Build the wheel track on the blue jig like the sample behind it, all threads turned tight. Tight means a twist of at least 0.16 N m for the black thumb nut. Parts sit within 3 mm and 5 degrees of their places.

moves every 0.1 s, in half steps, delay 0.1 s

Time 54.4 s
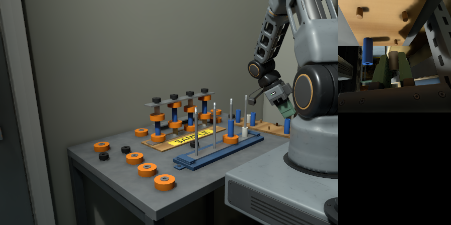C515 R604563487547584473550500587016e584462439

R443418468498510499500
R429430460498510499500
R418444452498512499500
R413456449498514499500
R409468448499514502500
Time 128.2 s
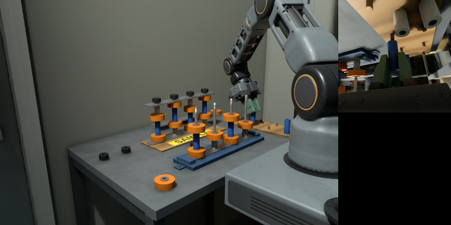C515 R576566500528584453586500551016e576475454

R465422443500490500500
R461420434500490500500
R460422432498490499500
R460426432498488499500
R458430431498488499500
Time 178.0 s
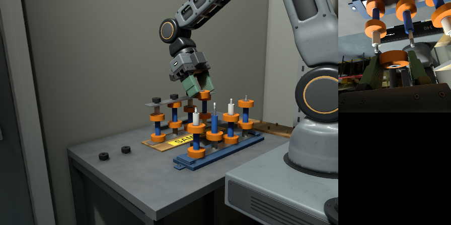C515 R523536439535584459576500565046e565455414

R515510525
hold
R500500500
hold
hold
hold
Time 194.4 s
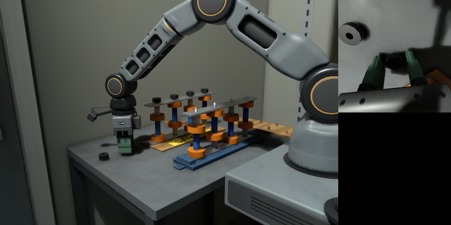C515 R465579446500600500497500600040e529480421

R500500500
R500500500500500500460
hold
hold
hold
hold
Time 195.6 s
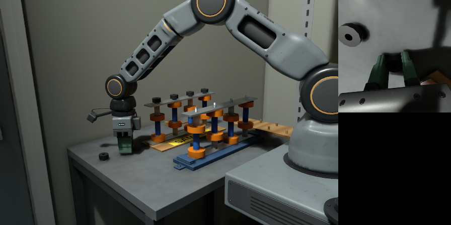C515 R465579446500600500497500600026e529480421

R533436495500456500500
R552428493500432500500
R570430490500416500500
R583436489500414500500
R589440489501420498500
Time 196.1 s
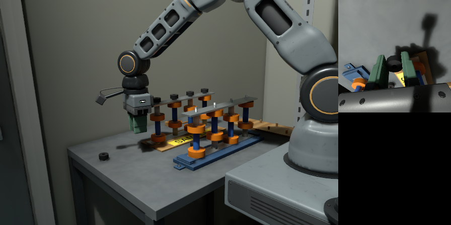C515 R477562444499600500446500584026e541467417

R591444488501442498500
R591446488501468498500
R596448487501486498500
R598450486
R600454486498500499500
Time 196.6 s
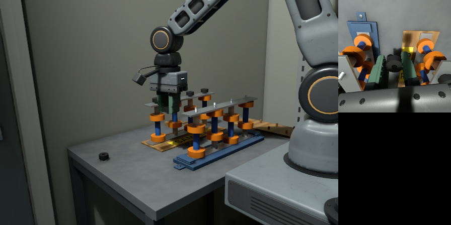C515 R501547441500600501419499559026e563454409

R600456486
R596462487
R591472488
R565492492
R539506495
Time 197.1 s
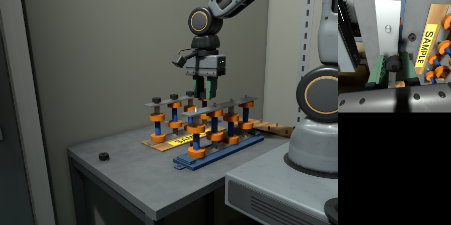C515 R526538438499600500419499559026e587450397

R515510498
hold
hold
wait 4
R506500508
R511502514
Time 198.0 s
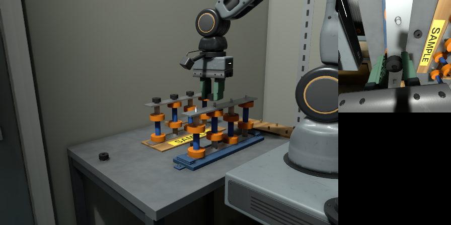C515 R529539438500600500419500559026e590450394

R512504516
R509506513
R506506508
R502508501
R500510500
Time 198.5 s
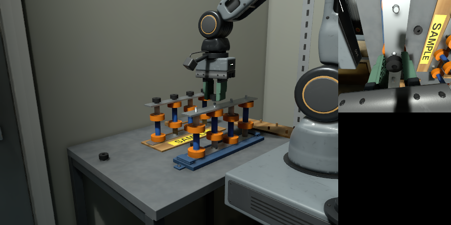C515 R531540441500600500419500559026e589450394

R500512500
R500512500
R500510500
hold
R500502500
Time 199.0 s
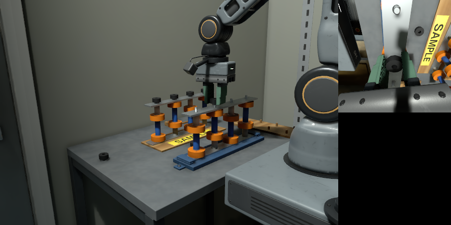C515 R531543441500600500419500559026e588450396

hold
hold
R500502500500544500500
R500502500500588500500
R500502500500606500500
R500502500500610500500
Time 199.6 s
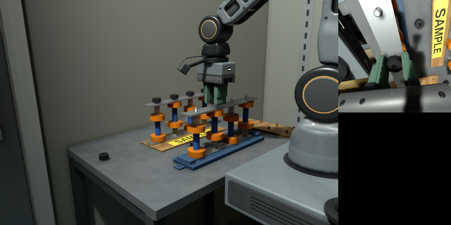C515 R531543441500600500440500580026e588450395

R500500500500610500500
R500500500500610500500
R500500500500610500500
R500500500500610500500
R499500502500608500500
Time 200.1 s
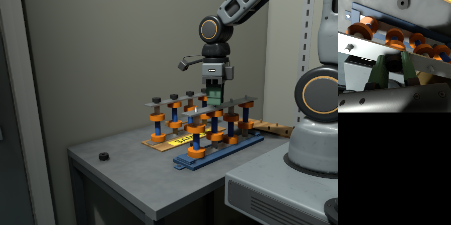C515 R531543441500600500543500590026e589450395

R499500502500608500500
R499500502500608500500
R499500502500608500500
R499500502500608500500
R499500502500610500500
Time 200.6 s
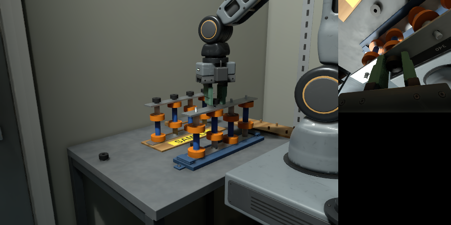C515 R531543440500600500599500515026e588450395

R499500502500610500500
R501500502500602500510
R501500502500566500506
R501500502500526500500
hold
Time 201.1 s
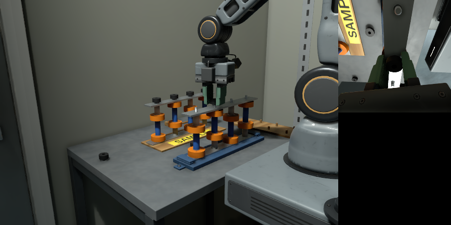C515 R531543440500600500581500441026e588450396

hold
hold
hold
hold
R493500481
R492500470
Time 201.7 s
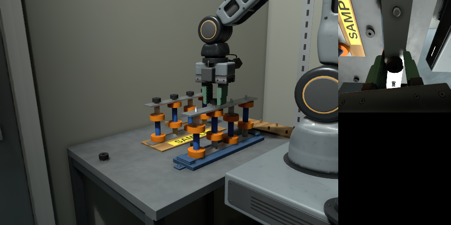C515 R531543441500600500581500441032e588450396

R514500502
R537502543
R530502547
R501502525
R468500482
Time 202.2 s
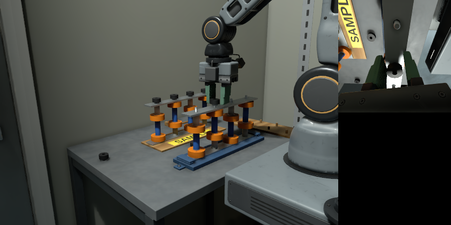C515 R534543444500600500581500441032e588450395

R455500449
R471500452
R501500477
R534500519
R547500552
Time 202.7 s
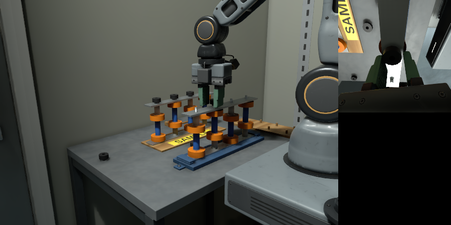C515 R529544437500600500581500441032e589450395

R531500549
R501500523
R468500482
R455502449
R471500452
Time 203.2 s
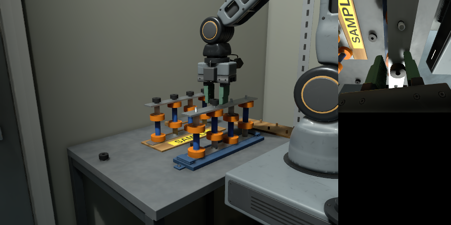C515 R532544443500600500581499441032e587450396

R501500475
R534500519499502502500
R545500551
R530500547
R501502523
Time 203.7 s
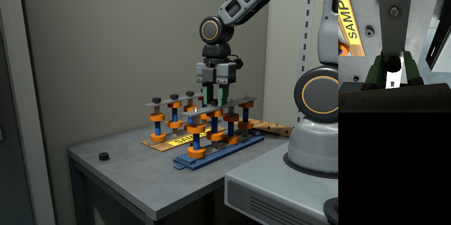C515 R533544442499600500580501441032e589450395

R468500482
R454500451
R471500452
R501500475
R534500519
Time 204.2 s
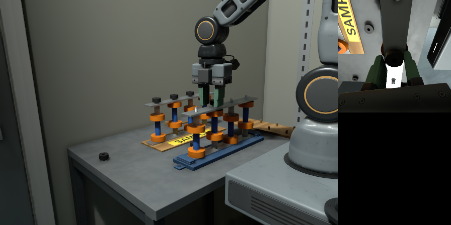C515 R528544437500600500580500440032e588450396

R545500551
R530500547
R501500523
R468500482
R454500451
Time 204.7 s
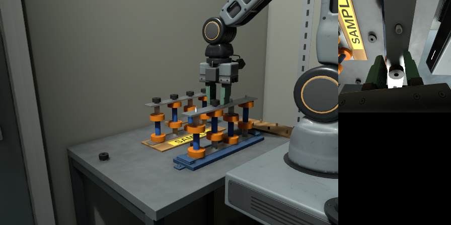C515 R533544445499600500580500440032e587450396

R471500452
R499500475
R534500519
R547500552
R532502547
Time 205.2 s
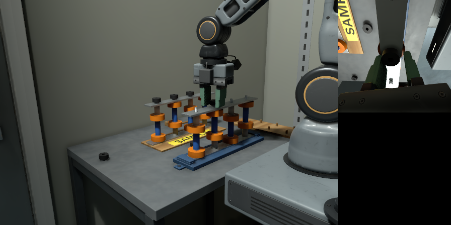C515 R530544439499600501580501441033e589450395

R501502523
R468500482
R456500453
R478500470
R508500502
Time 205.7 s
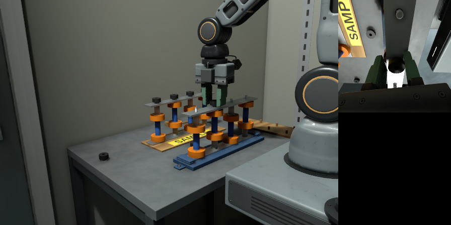C515 R530544440500600500580500440032e587450396

R518500516
R510500507
hold
hold
hold
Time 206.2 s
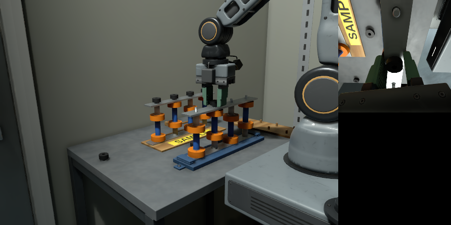C515 R531544441500600500580500440032e588450396

hold
hold
R493500481
R490500472
R512500502
R538502541
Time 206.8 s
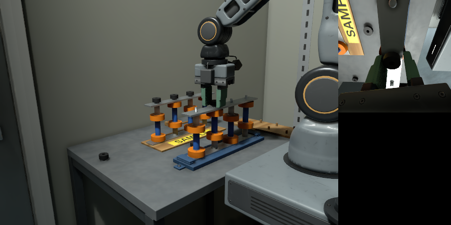C515 R530544438499600500580501440032e589450395

R532502547
R501502525
R468500482
R454500451
R471498452
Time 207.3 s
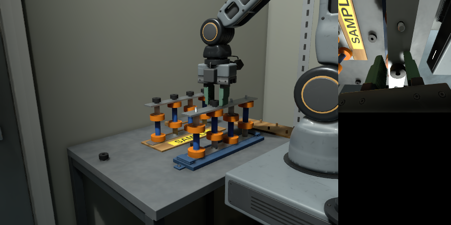C515 R532545443500600500580500441033e587450397

R499500475
R533500516
R544500549
R526502533
R494500498
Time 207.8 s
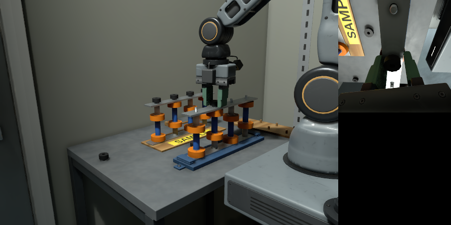C515 R532544441499600500580501441032e589450395

R484500485501502498483
hold
hold
hold
R498500499
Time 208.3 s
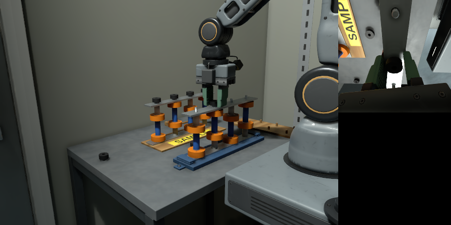C515 R531544441500600500580500440029e588450396

hold
hold
hold
R501500498500528500500
R499500498500554500500
R500500500500546500500
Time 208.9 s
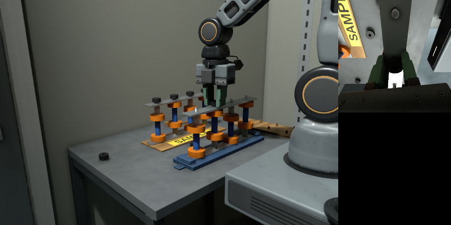C515 R531544441500600500576500435026e588450396

R502500501500522500500
R502500501
hold
R502500501500502500513
hold
hold
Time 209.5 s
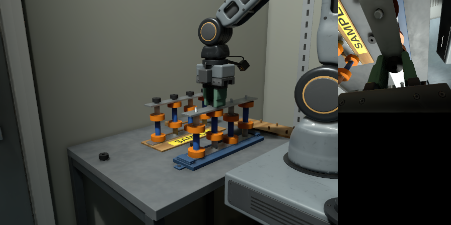C515 R531544441500600500562500421026e588450396

hold
hold
hold
hold
hold
R500482500
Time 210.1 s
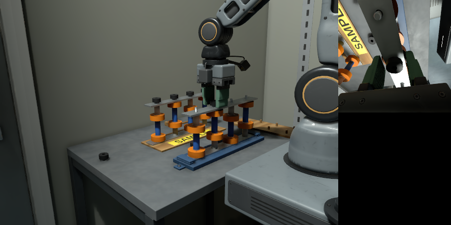C515 R531544441500600500561500421039e588450396

R496464501500498500500
R482452499500490500500
R463456497500480500500
R432476496500468500500
R407502495498458499500
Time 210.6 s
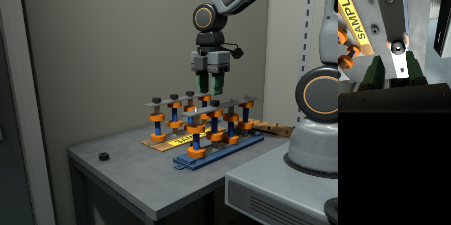C515 R526535440500600501569501427039e589450395

R393526495498448499500
R393538495500440500500
R397544494499436502500
R397548494499432502500
R397554494499430502500
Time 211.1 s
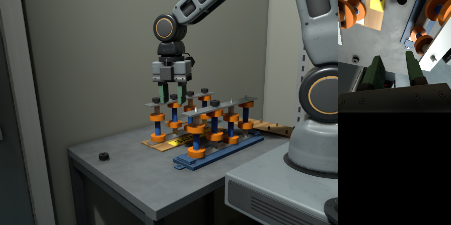C515 R499543438501600500595499470039e569452406

R399556495499430502500
R399556495499430502500
R401556495499432502500
R402558493501436502500
R406558495501442502500
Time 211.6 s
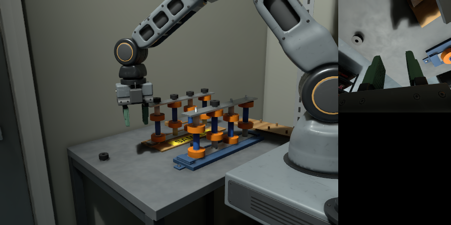C515 R473557436501600499595500531039e545464413

R412554494499450502500
R424548496500462500500
R438540498500472500500
R451532498499480502500
R471518500499490502500
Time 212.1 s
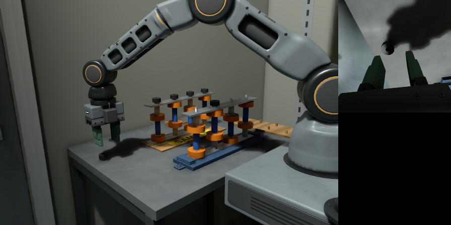C515 R454568435501600500579499562039e527480415

R489508501
hold
hold
R500502500500492500500
R501506498500482500500
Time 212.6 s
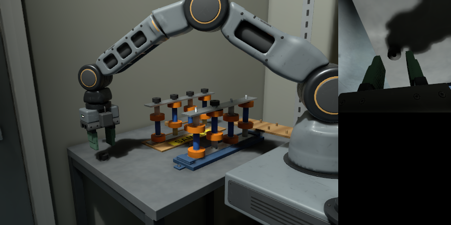C515 R450571435500600500576500565039e524484415

R501512496500474500500
R503518497500472500500
R503528497500478500500
R501536498500488500500
R501532498500494500500
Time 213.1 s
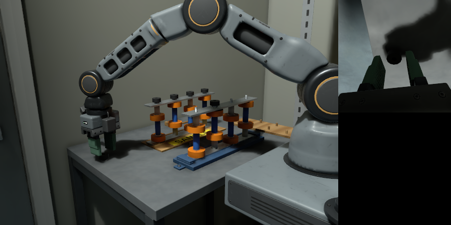C515 R451576434500600500561500579039e523485415

R500522500
R500512500
hold
R500500500
R500498500500500500460
R500500500
hold
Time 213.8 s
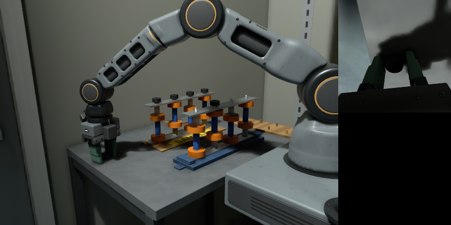C515 R451580434500600500559500580039e521488416

hold
hold
hold
hold
hold
R500486500
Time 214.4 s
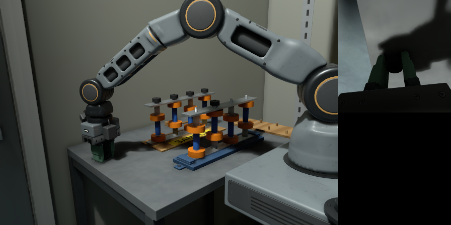C515 R451580434500600500559500581026e521488416

R504470499500496500500
R520448498500482500500
R537432496500466500500
R557424492500448500500
R574428489500436500500
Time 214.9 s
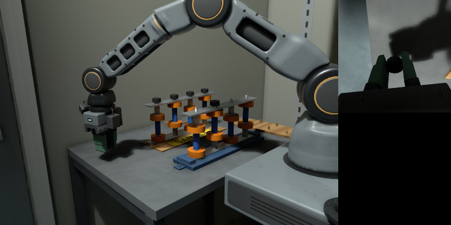C515 R454570433500600500549500587026e526480415

R586434486500426500500
R592438486500420500500
R596444487501414498500
R596446487501412498500
R596448485501412498500
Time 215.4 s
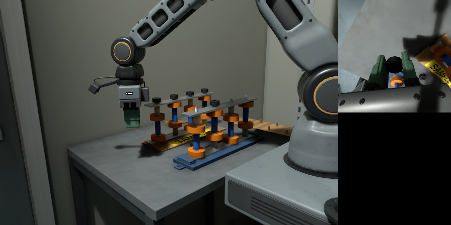C515 R476553430499600500484500599026e547461410

R599452484501414498500
R601454484501418498500
R600456486499424498500
R594466487499438498500
R583478487501450498500
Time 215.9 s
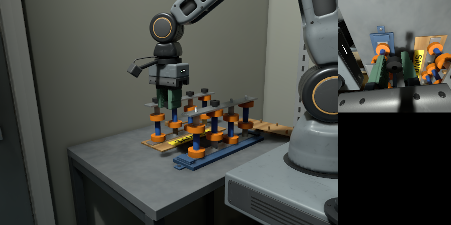C515 R502541427499600500421499561026e573451402

R562492489501466498500
R537506494500480500500
R515510498
hold
hold
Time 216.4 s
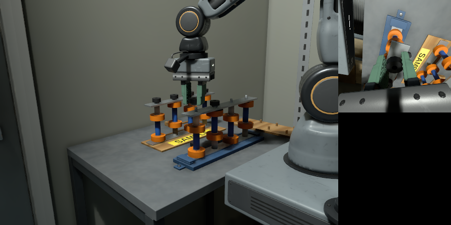C515 R515539425500600500407500538026e586450397

hold
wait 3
R503500509
R507502517
R507504519
R504508514
